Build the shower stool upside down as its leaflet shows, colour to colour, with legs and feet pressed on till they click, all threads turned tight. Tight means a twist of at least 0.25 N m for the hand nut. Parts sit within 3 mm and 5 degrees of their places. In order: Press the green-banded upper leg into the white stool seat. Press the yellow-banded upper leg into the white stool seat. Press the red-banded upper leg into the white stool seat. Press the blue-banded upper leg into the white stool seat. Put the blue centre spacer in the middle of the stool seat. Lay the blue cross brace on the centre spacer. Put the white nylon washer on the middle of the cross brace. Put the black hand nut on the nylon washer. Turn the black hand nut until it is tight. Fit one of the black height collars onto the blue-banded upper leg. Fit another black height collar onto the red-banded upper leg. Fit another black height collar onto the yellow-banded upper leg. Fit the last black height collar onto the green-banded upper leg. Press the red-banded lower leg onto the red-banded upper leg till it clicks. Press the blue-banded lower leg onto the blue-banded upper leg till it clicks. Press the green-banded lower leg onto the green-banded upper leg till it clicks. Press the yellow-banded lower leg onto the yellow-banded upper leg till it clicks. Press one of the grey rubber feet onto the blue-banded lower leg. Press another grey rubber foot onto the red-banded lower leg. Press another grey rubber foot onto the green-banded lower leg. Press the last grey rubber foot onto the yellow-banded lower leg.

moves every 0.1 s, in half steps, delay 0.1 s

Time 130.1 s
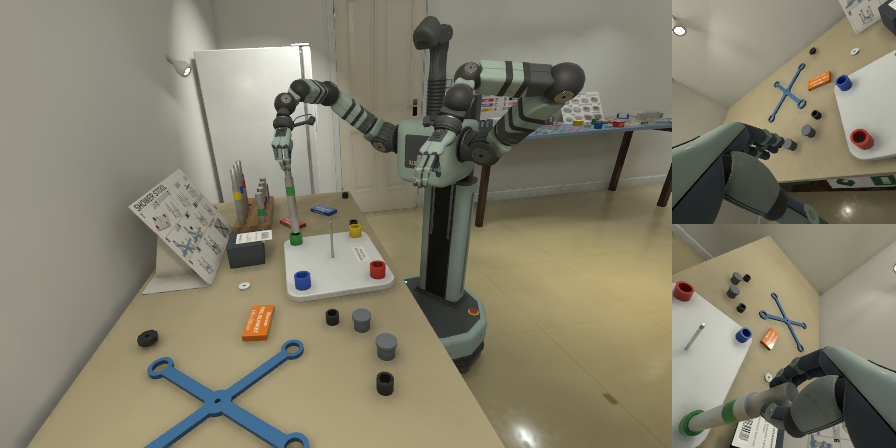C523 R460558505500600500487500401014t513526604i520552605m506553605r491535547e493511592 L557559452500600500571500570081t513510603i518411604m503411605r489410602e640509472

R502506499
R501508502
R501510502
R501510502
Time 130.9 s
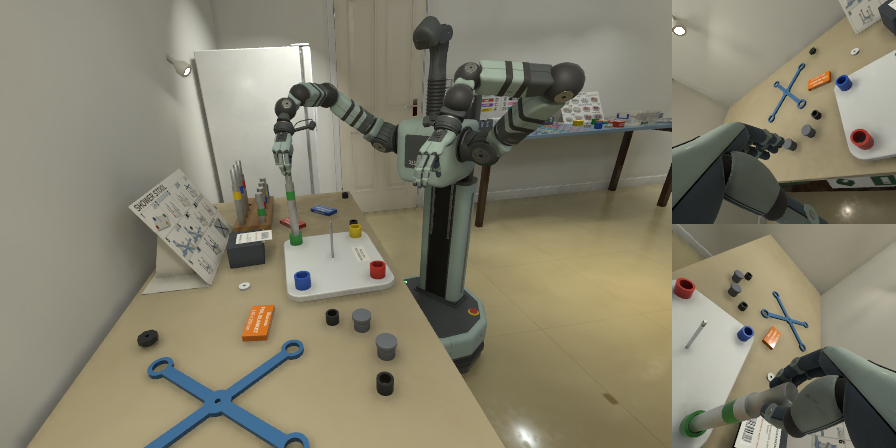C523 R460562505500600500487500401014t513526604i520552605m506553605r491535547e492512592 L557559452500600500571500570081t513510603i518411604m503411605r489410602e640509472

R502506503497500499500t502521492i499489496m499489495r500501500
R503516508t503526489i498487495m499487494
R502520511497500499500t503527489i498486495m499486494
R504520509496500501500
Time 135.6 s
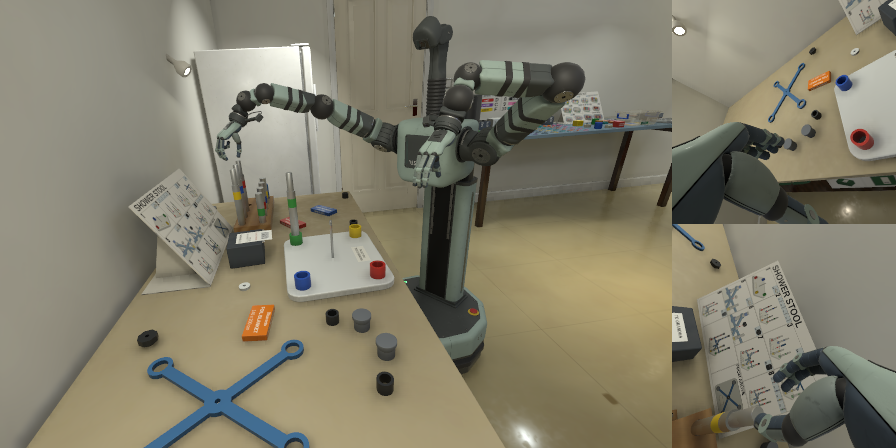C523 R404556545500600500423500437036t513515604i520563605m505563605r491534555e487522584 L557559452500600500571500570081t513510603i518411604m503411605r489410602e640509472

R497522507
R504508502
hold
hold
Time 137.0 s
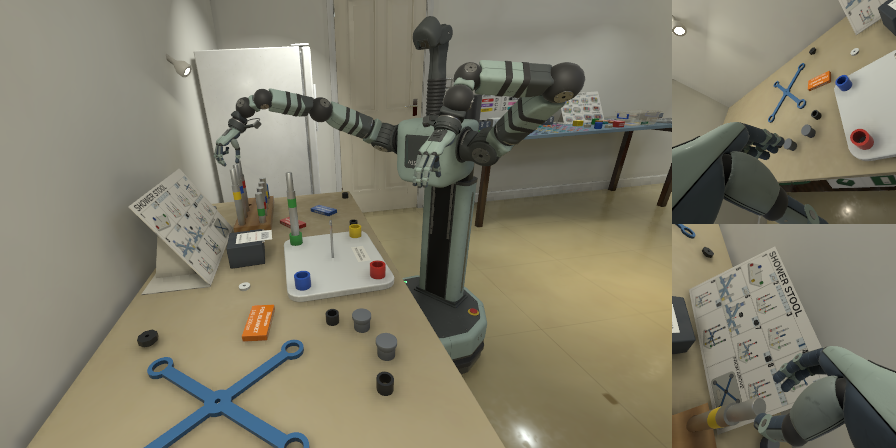C523 R402561546500600500421500438036t513515604i520563605m505563605r491534555e485524586 L557559452500600500571500570081t513510603i518411604m503411605r489410602e640509472

R503544505
R504538502
R503530501t500501501i500498500m500498500
R504516499t500505501i500494500m500494500
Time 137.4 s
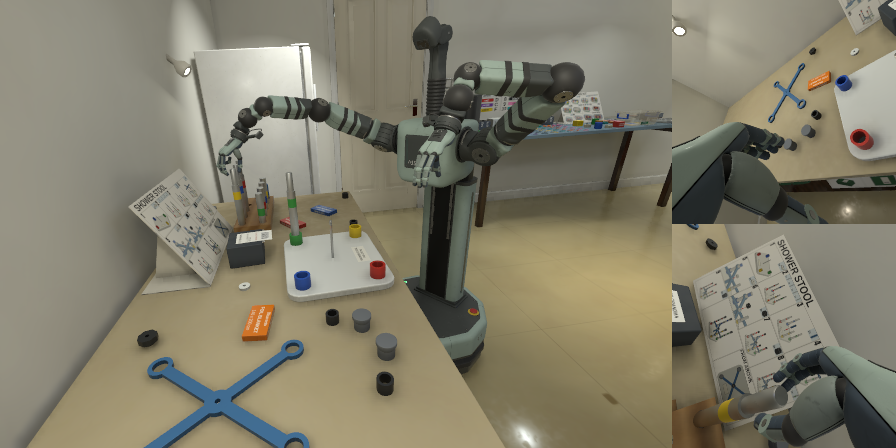C523 R402570547500600500421500438036t513515604i520563605m505563605r491534555e484525592 L556559452500600500571500570081t513510603i518411604m503411605r489410602e640509472

Rt500508500i500491500m500491500
Rt500511500i500489500m500489500
Ri500494500m500494500
Rt500504500i500494500m500494500
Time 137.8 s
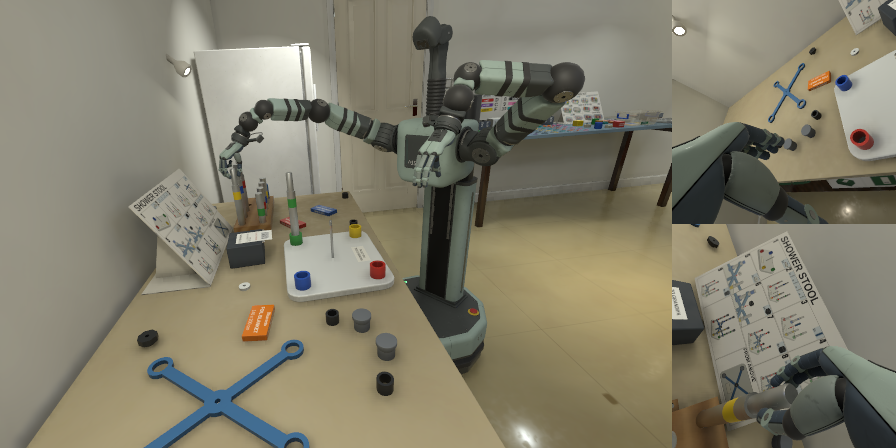C523 R403573546500600500421500438020t513522605i520555606m505555606r491534555e483526593 L557559452500600500571500570081t513510603i518411604m503411605r489410602e640509472

Rt500502499i499498499m500498499
Rt501508497i499495498m500495497r500500499
Rt501515495i498494497m500493496r500500497
Rt501516495i499493498
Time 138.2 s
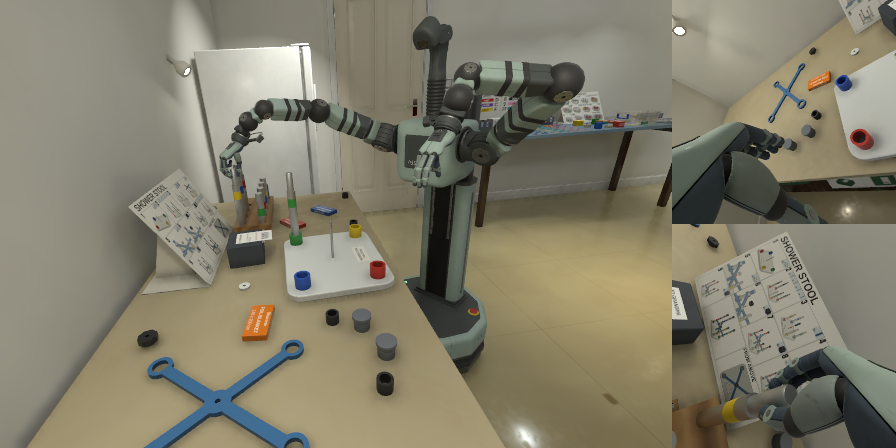C523 R403573546500600500421500438015t513524604i520551605m505552605r491534555e483526593 L556559452500600500571500570081t513510603i518411604m503411605r489410602e640509472

Rt501516495m500493497
R504490502i499492498r500500498
R503478501r500500498
R503454501r500500498
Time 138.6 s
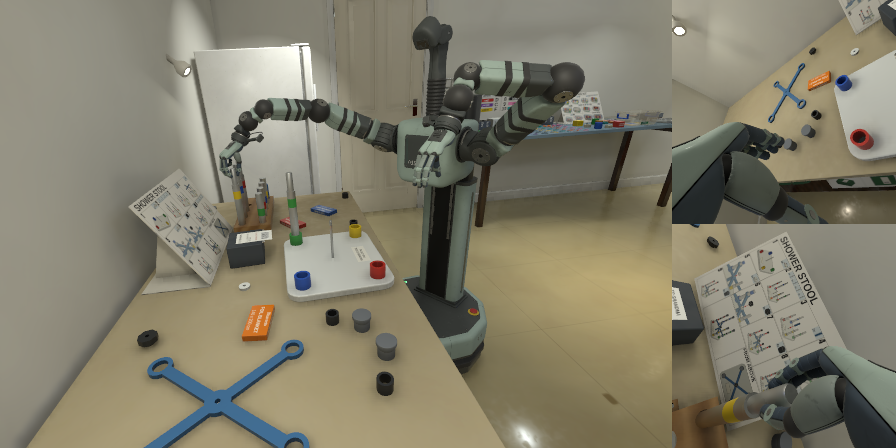C523 R403572547500600500421500438014t513525604i520551605m506552605r491534551e483526593 L556559452500600500571500570081t513510603i518411604m503411605r489410602e640509472

R503436501
R507426500r500501498
R513424498500498500500e513498451
R527414494500492500500
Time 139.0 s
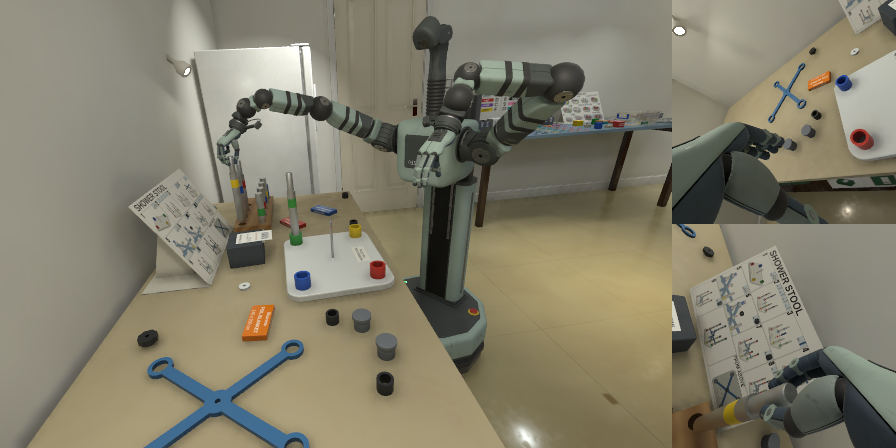C523 R403559546500600500421500438014t513525604i520551605m506552605r491535549e486523587 L557559452500600500571500570081t513510603i518411604m503411605r489410602e640509472

R539404491500488500500r500501498
R550396489500484500500
R557398489500482500500
R573418483500476500500
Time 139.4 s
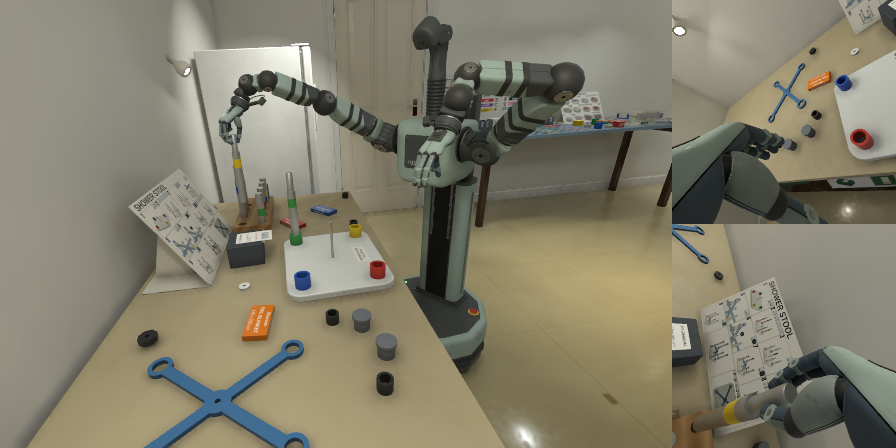C523 R411539544500600500428500431014t513525604i520551605m506552605r491536547e490518582 L557559452500600500571500570081t513510603i518411604m503411605r489410602e640509472

R587446479500472500500e536444522
R601482474499466498500
R608510474501464497500
R613520476502462499500
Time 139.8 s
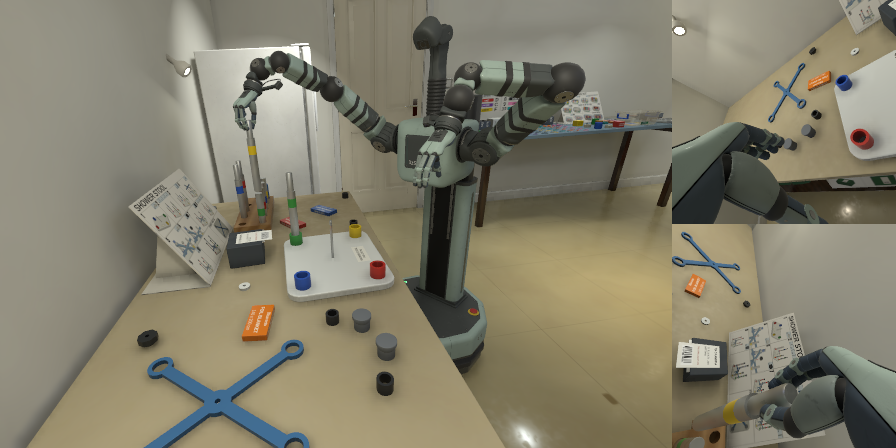C523 R429531539500600499444500417014t513525604i520551605m506552605r491536547e497507587 L557559452500600500571500570081t513510603i518411604m503411605r489410602e640509472

R613520476500462500500
R614522473500462500500
R613524471500462500500
R610522471499462498500
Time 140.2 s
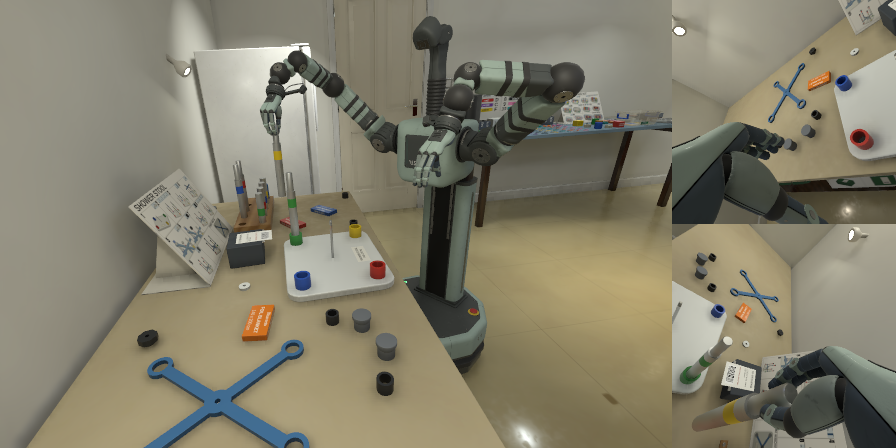C523 R452536534499600500468500405014t513525604i520551605m506552605r491536547e499503606 L557559452500600500571500570081t513510603i518411604m503411605r489410602e640509472

R610522471499464498500
R610522471501464497500
R610522471501462497500
R611522472499462498500
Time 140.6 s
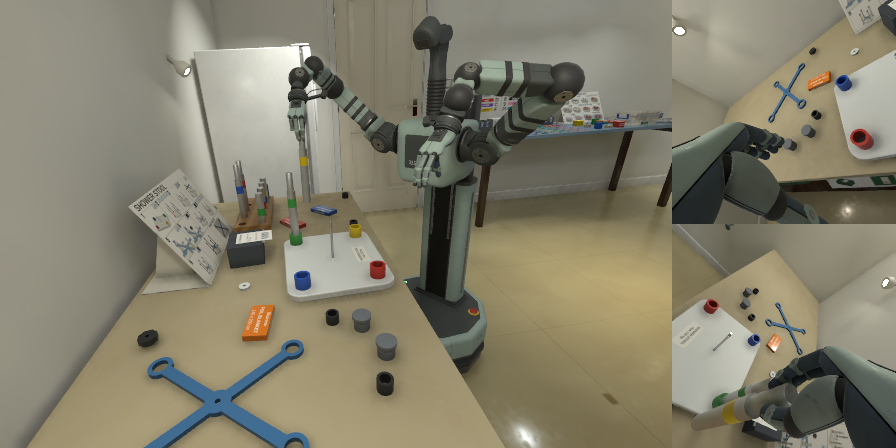C523 R474541527499600500494500400014t513525604i520551605m506552605r491536547e498505613 L557559452500600500571500570081t513510603i518411604m503411605r489410602e640509472

R611522472499462498500e487512494
R609522473499462498500
R608524472499462498500
R602530473499466498500
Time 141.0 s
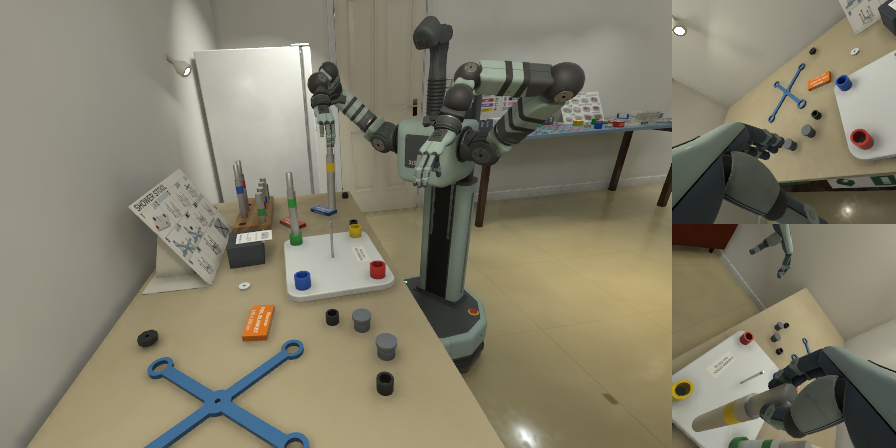C523 R497546521499600500521500402014t513525604i520551605m506552605r491536547e496507612 L557559452500600500571500570081t513510603i518411604m503411605r489410602e640509472

R591538478502470499500
R559544488502480499500
R527544494499490498500
R507528500
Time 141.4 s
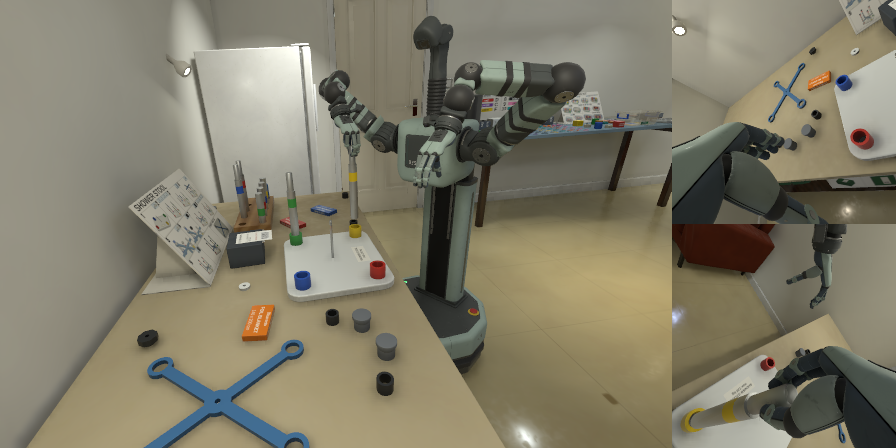C523 R512554517499600501539501408014t513525604i520551605m506552605r491536547e495507607 L557559452499600500571500570081t513510603i518411604m503411605r489410602e640509472

hold
hold
hold
hold
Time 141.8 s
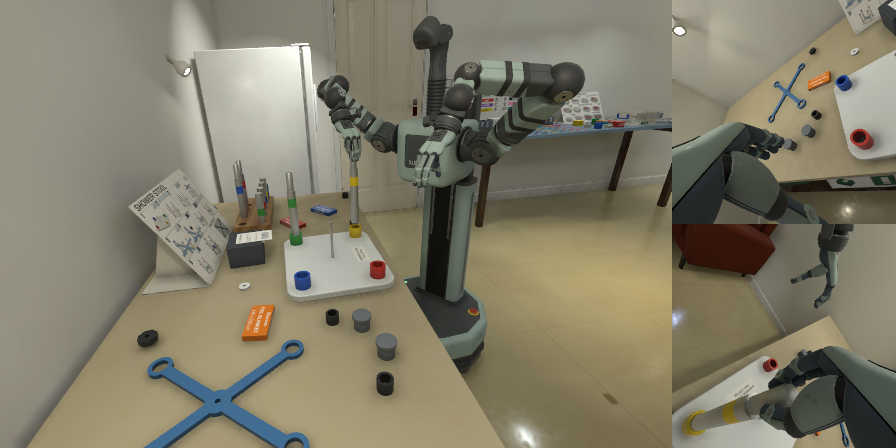C523 R513556517500600500539500408014t513525604i520551605m506552605r491536547e494509607 L557559452500600500571500570081t513510603i518411604m503411605r489410602e640509472

hold
R498498501
R497498502
hold
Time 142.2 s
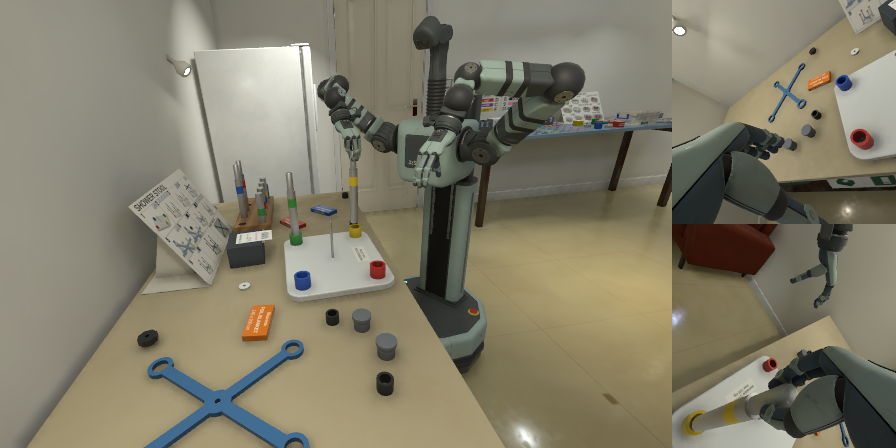C523 R512556516500600500539500408014t513525604i520551605m506552605r491536547e494509607 L557559452500600500571500570081t513510603i518411604m503411605r489410602e640509472

hold
Rt503515495
hold
R503500501
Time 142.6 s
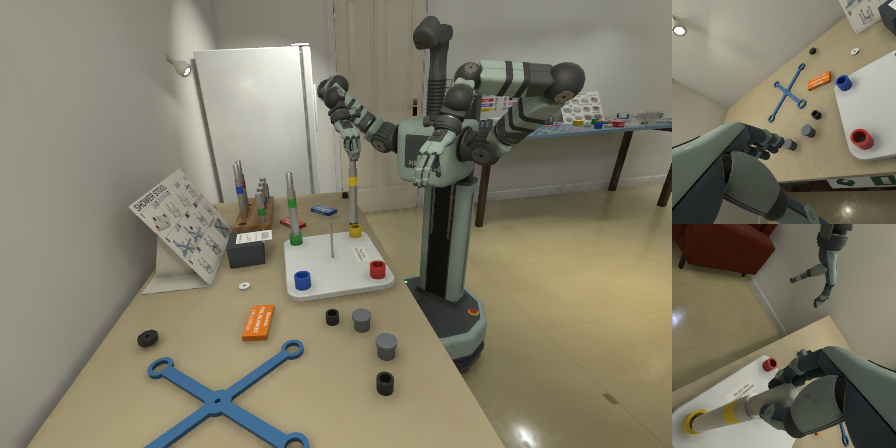C523 R512556517500600500539500408014t513525604i520551605m506552605r491536547e493509607 L557559452500600500571500570081t513510603i518411604m503411605r489410602e640509472

R504504499
R504508499
R504510499
R504510499
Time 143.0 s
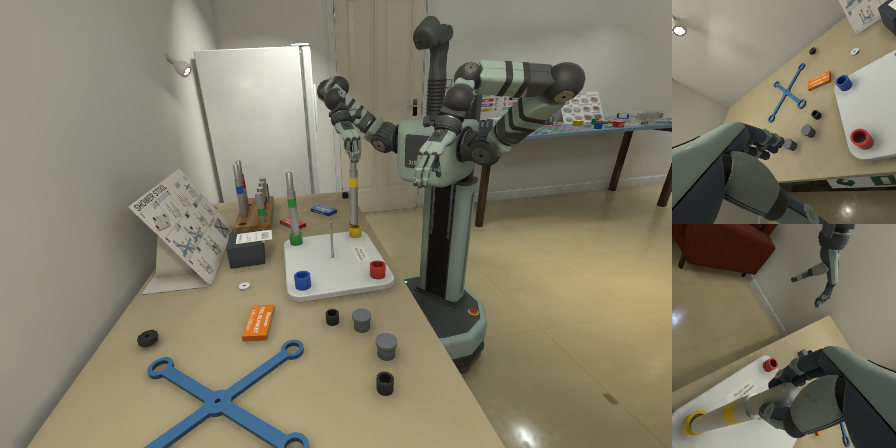C523 R512558516500600500539500408014t514525604i520551606m506552605r491536547e493509607 L557559452500600500571500570081t513510603i518411604m503411605r489410602e640509472

R504510499t500515495m499493498
R504510499
R503510501
R502510503
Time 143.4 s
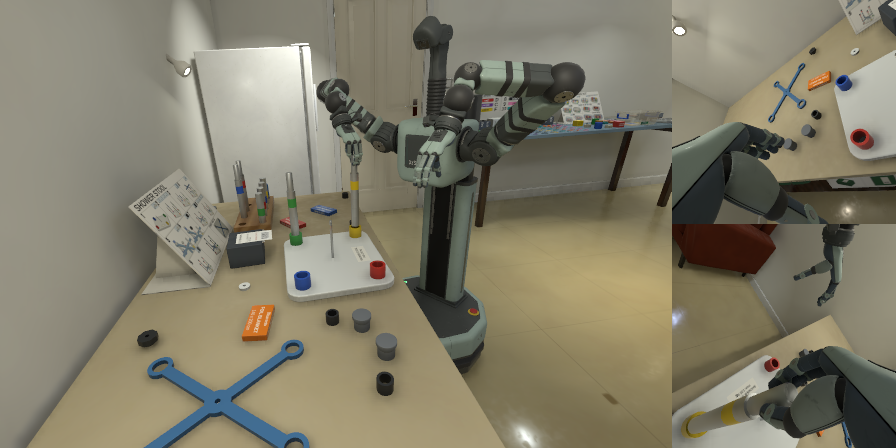C523 R513560516500600500539500408014t513525604i520551606m505552606r491536547e493510606 L557559452500600500571500570081t513510603i518411604m503411605r489410602e640509472

R501510504
R501498502
hold
hold
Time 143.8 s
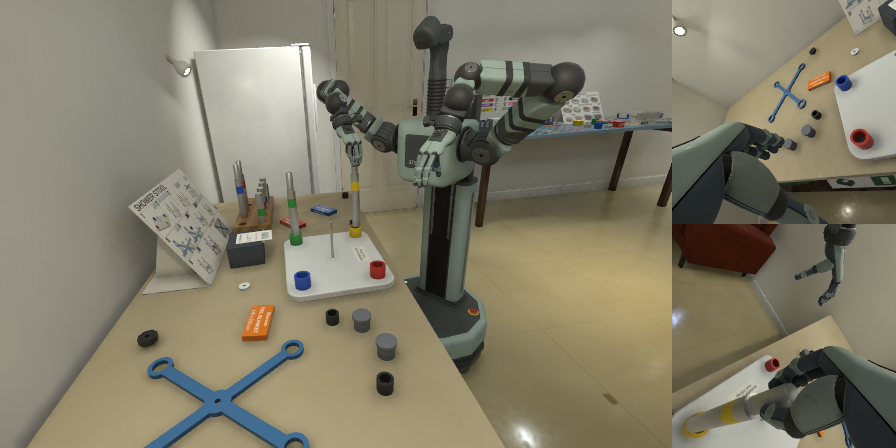C523 R513560516500600500539500408013t513525604i520551606m505552606r491536547e493510606 L557559452499600500571500570081t513510603i518411604m503411605r489410602e640509472

hold
hold
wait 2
R499494503
R501490502
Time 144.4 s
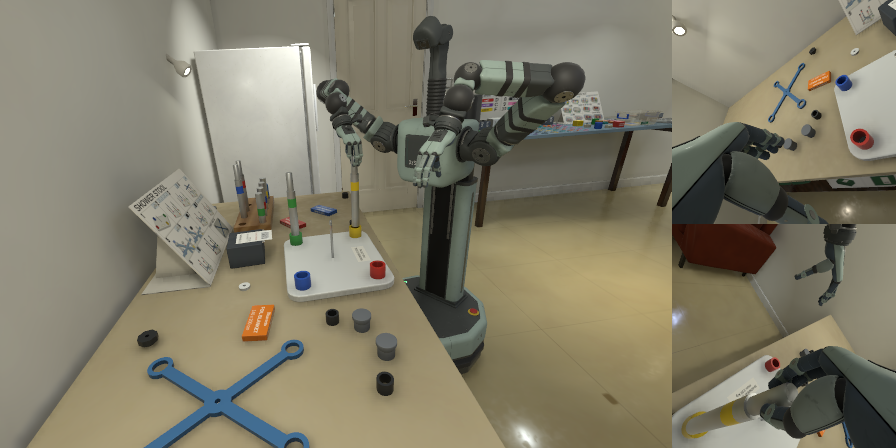C523 R513560516500600500539500408014t513525604i520551606m505552606r491536547e493510606 L557559452500600500571500570081t513510603i518411604m503411605r489410602e640509472

R501492497
R500496493
R499500491
R497502492
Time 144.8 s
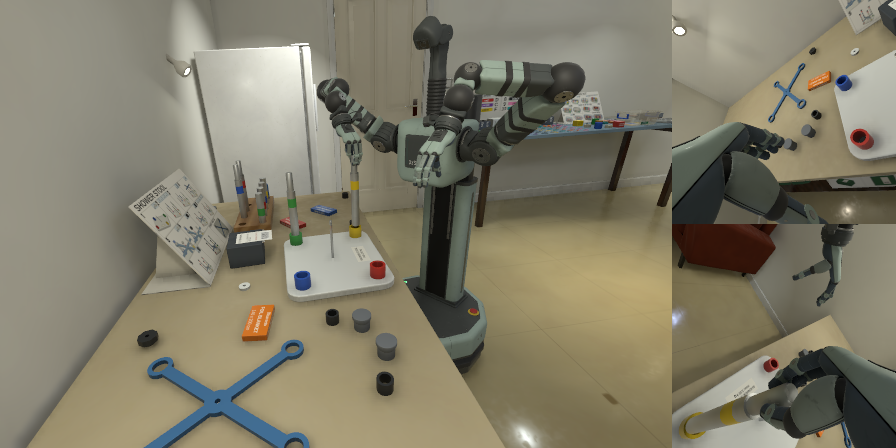C523 R513559514500600500539500408014t513525604i520551606m505552606r491536547e493509605 L557559452500600500571500570081t513510603i518411604m503411605r489410602e640509472

R499506496
R500508500
R501510502
R501510502
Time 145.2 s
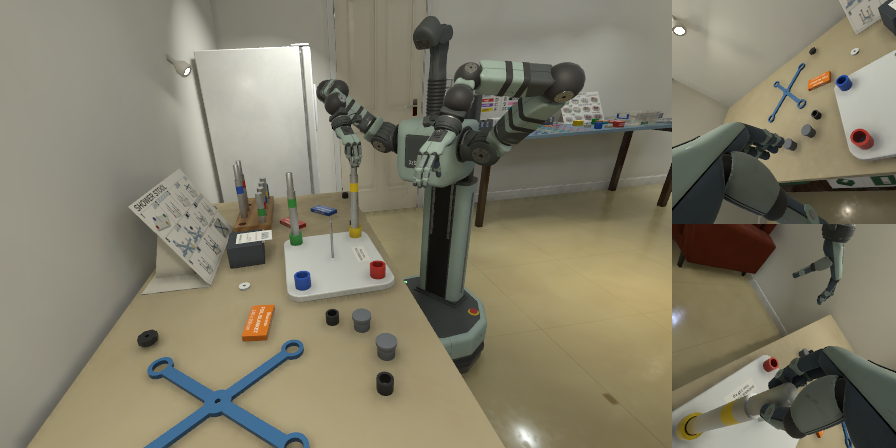C523 R512561513500600500539500408014t513525604i520551606m505552606r491536547e493510604 L557559452500600500571500570081t513510603i518411604m503411605r489410602e640509472

R501508502
hold
hold
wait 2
R502506506498500501500t501514496m500492497
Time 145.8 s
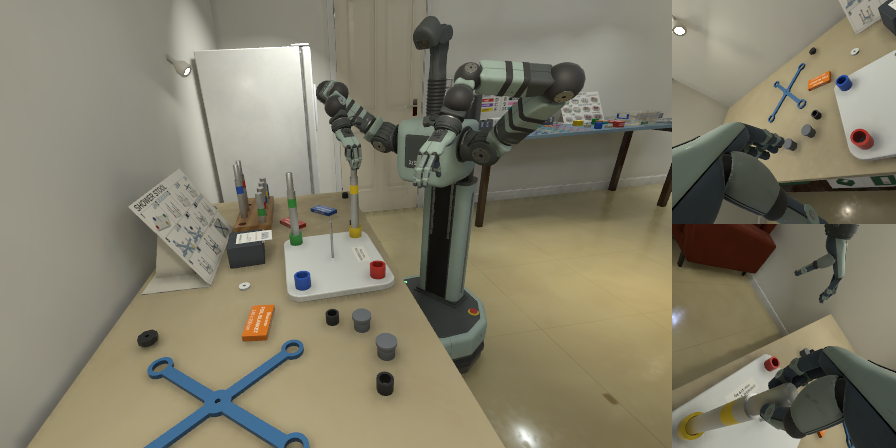C523 R512562513500600500539500408014t513525604i520551606m505552606r491536547e492510604 L557559452500600500571500570081t513510603i518411604m503411605r489410602e640509472

R502514511496500501500t502521492i498488495m500489494
R502520513494500499500t502526489i497485494m500486493
R499520513494500499500t503528488i497485494m500486493
R500520512494500499500
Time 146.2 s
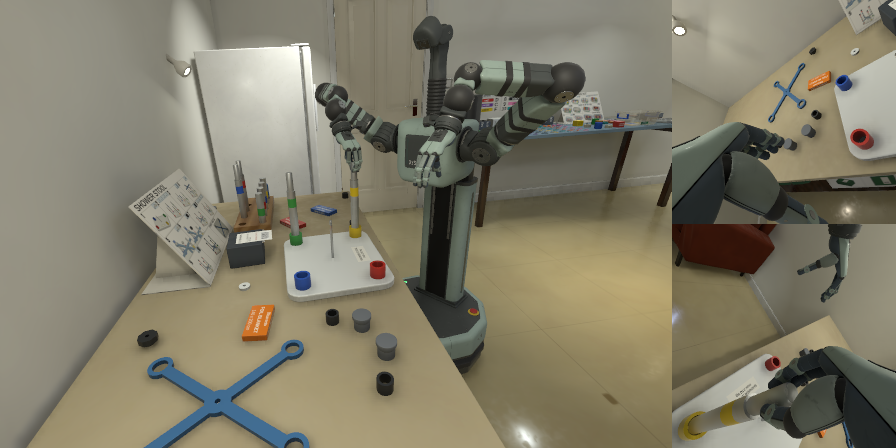C523 R512566515500600497539497408013t513525604i520551605m506551605r491536547e491512606 L557559452500600500571500570081t513510603i518411604m503411605r489410602e640509472

R501518509
R500516507497500499500
R501516504
R502516503
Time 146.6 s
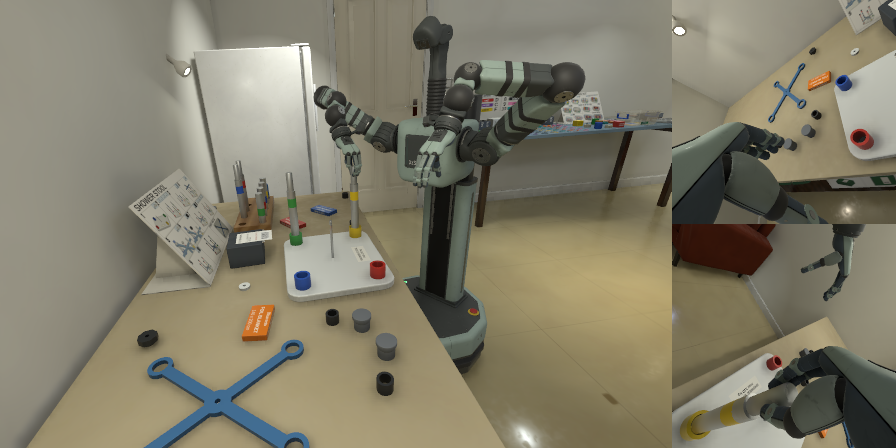C523 R512569516501600494539494408013t513525604i520550605m507551605r491536547e489515608 L557559452500600500571500570081t513510603i518411604m503411605r489410602e640509472

R502520503
R499520503m498485493
R498518504503500501500
R499510503
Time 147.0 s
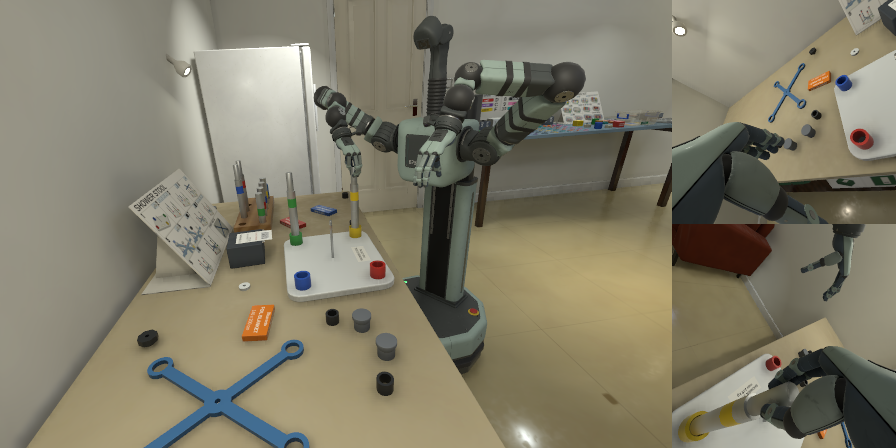C523 R512570516500600493539494408013t512525604i520550605m507551605r491536547e489515609 L557559452499600500571500570081t513510603i518411604m503411605r489410602e640509472

R501502504
R501498504
R501494504
hold
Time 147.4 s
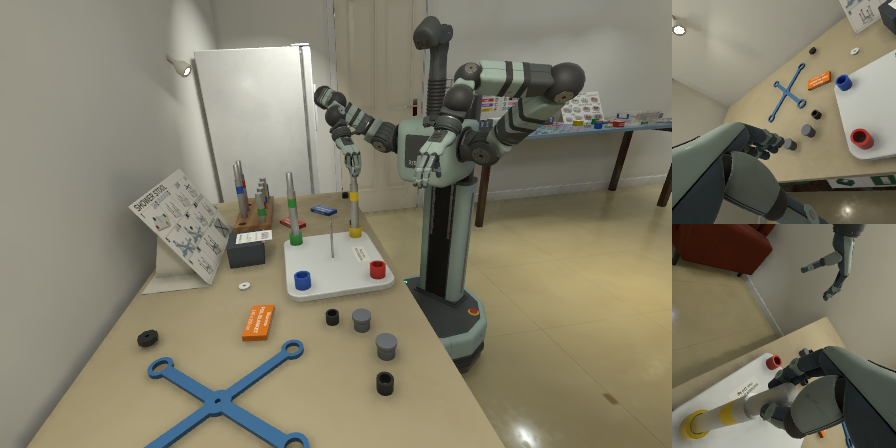C523 R512569516500600495539495408013t513526604i520551605m508552606r491536547e489515609 L557559451500600500571500570081t513510603i518411604m503411605r489410602e640509472

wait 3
Rt502522492i498488496m497488495
R502496503500498500500t501508498i499496499m499496499
Rt500499500i500501500m501500500
R501496502m502501500
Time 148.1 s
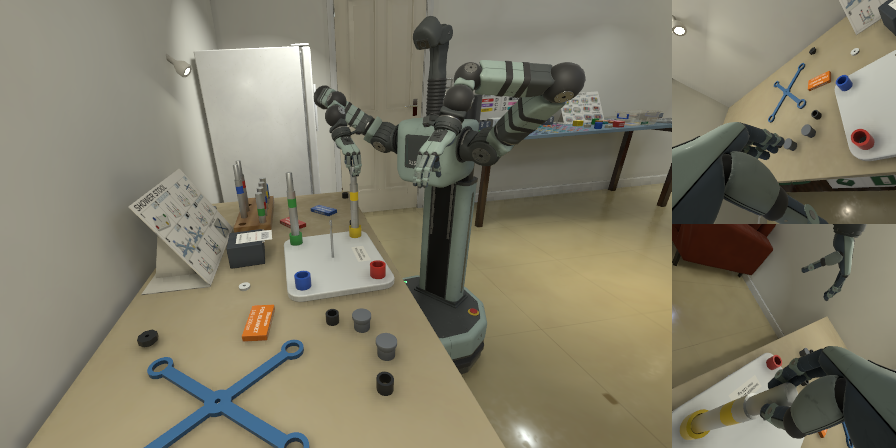C523 R512569516500600495539495408014t513525604i521551606m506552606r491536547e489514609 L557559452500600500571500570081t513510603i518411604m503411605r489410602e640509472

hold
Rt500500499i500501499m500501499
Rt500497500i500503500m500502499
R501498502t500494500i499508500m499507499r500499502
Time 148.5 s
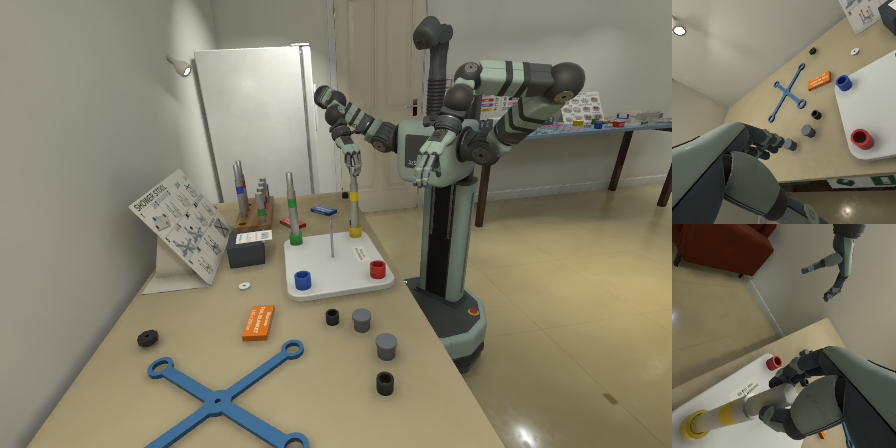C523 R512569516500600495540495408018t513523604i521553605m508555606r491536547e489514609 L557559452500600500571500570081t513510603i518411604m503411605r489410602e640509472

R501490502t500491500i499510500m498510499r500499504
R501480502500502500500r500500505
R501464502t500497500m499504500r500499505
R499454503m499501500r500499504
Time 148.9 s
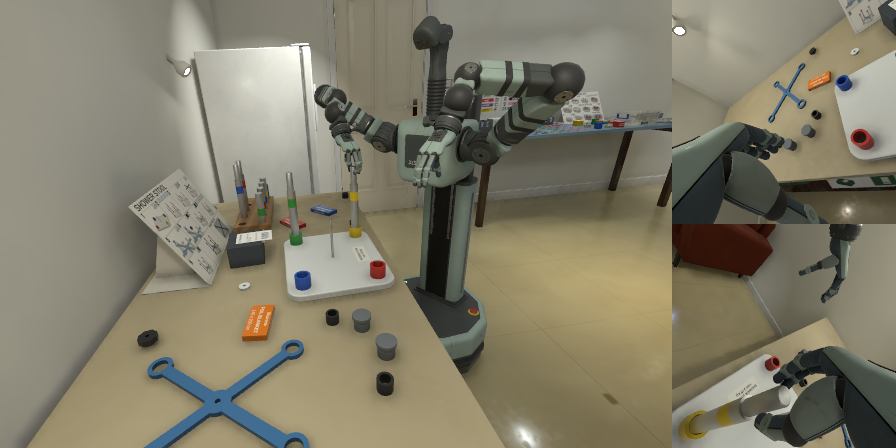C523 R512566516500600495539495408036t512515604i520563605m506564605r491535551e490514609 L557559452500600500571500570081t513510603i518411604m503411605r489410602e640509472

R491446508500504500500r500499503
R477448515500510500500
R447464532500522500500e502504532
R419482548500532500500
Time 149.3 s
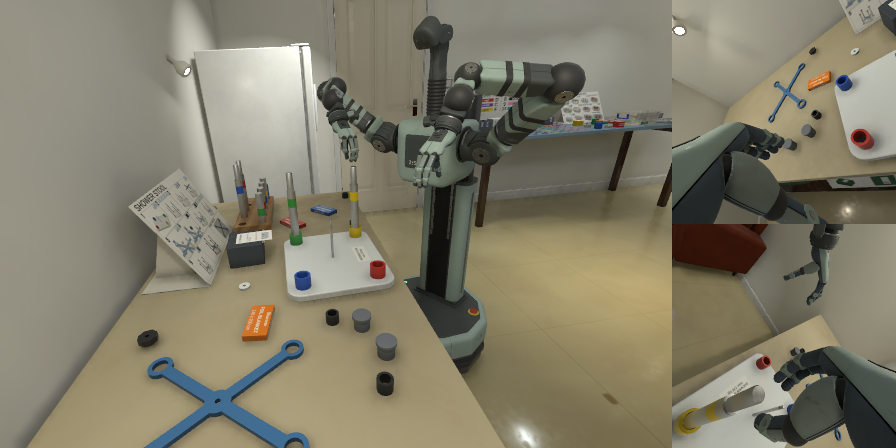C523 R509556518500600495534495406036t512515604i520564605m505564605r491534555e493510611 L557559452499600500571500570081t513510603i518411604m503411605r489410602e640509472

R404494558502536499500
R401498561502538499500
R403498559503538501500
R404498558503540501500
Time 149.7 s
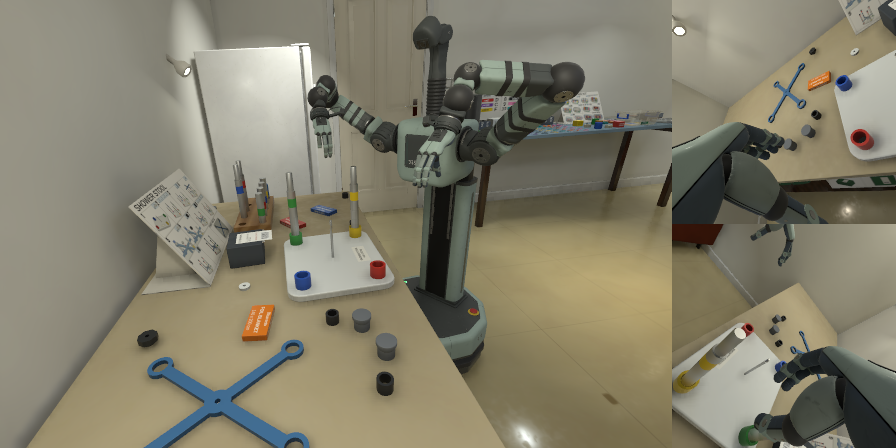C523 R489554530500600495509495400036t512515604i520564605m505564605r491534555e492514622 L556559452500600500571500570081t513510603i518411604m503411605r489410602e640509472

R403498557503540501500
R403498557501538502500
R404498558501538502500e498514516
R404496558503540501500e497512509
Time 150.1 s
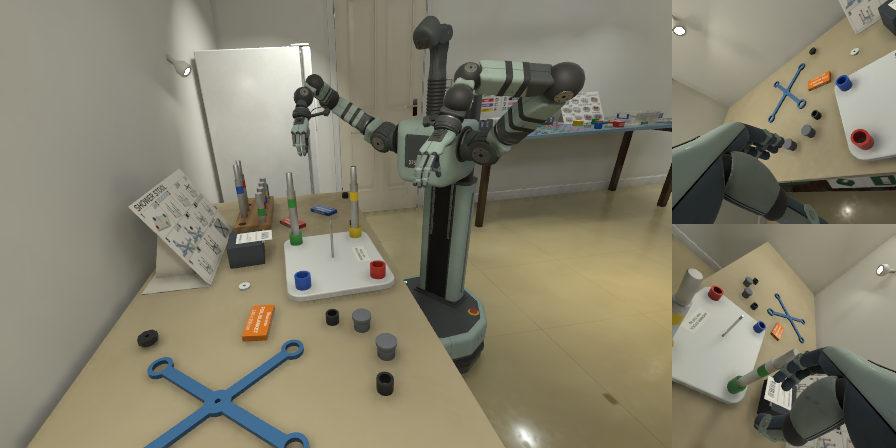C523 R468554542499600496481496402036t512515604i520564605m505564605r491534555e493517629 L557559452500600500571500570081t513510603i518411604m503411605r489410602e640509472

R404498558503538501500
R403498557503538501500
R403496557502540499500
R404496558501540502500
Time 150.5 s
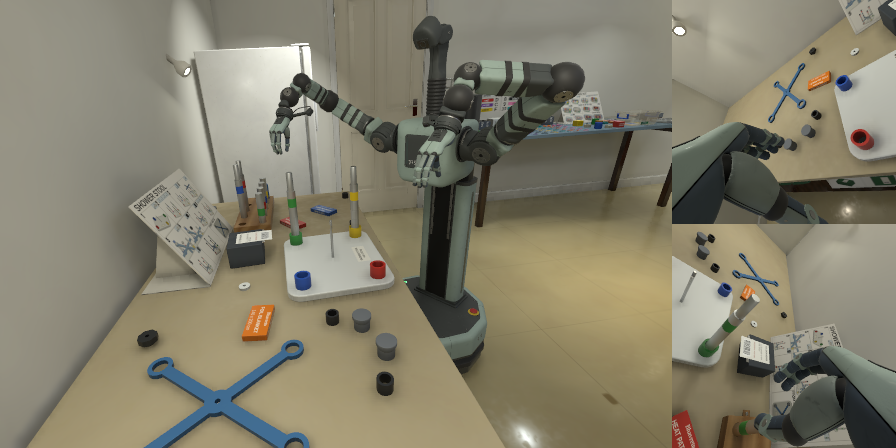C523 R448554554500600497454498411036t512515604i520564605m505564605r491534555e493519631 L556559452500600500571500570081t513510603i518411604m503411605r489410602e640509472

R404498558501538502500
R404498558503538501500
R405496556503538501500
R405496556501538502500
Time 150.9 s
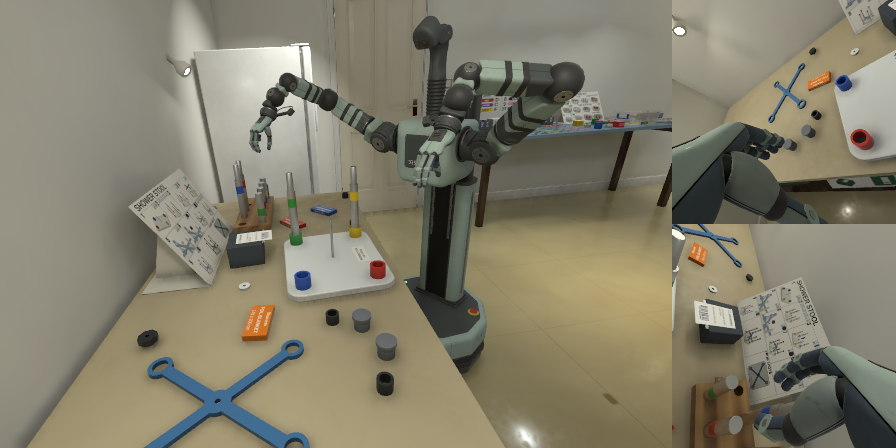C523 R427554566500600499431499427036t512515604i520564605m505564605r491534555e492518627 L556559452500600500571500570081t513510603i518411604m503411605r489410602e640509472

R403496557501540502500
R405500556503540501500
R408508553503538501500
R420518546500532500500
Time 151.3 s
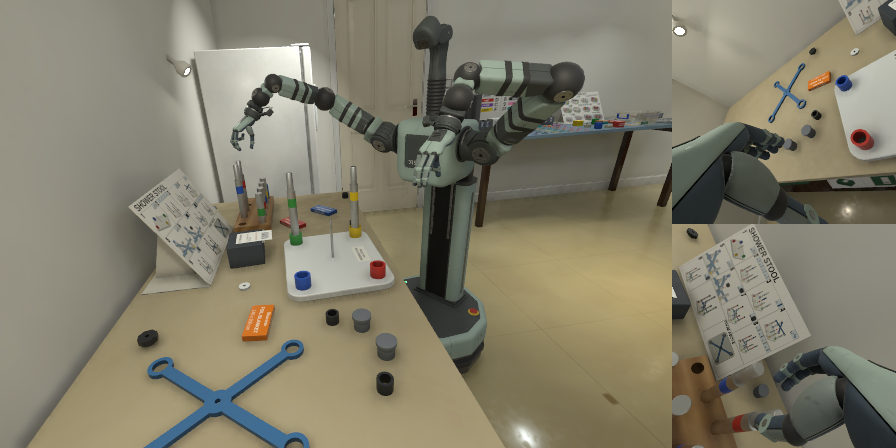C523 R407554578500600500414500449036t512515604i520564605m505564605r491534555e489516615 L556559452500600500571500570081t513510603i518411604m503411605r489410602e640509472

R449530531501520502500
R478534514501510502500
R496524508
hold
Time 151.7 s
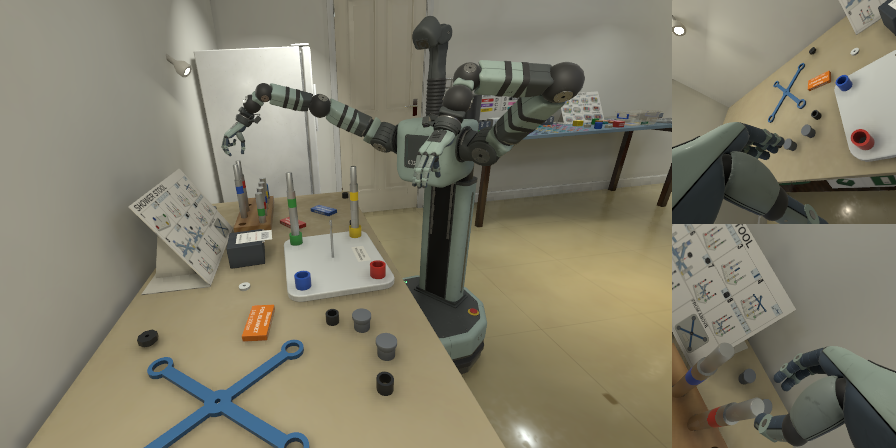C523 R397560583501600500408501461036t512515604i520564605m505564605r491534555e485522604 L556559452500600500571500570081t513510603i518411604m503411605r489410602e640509472

hold
hold
hold
hold
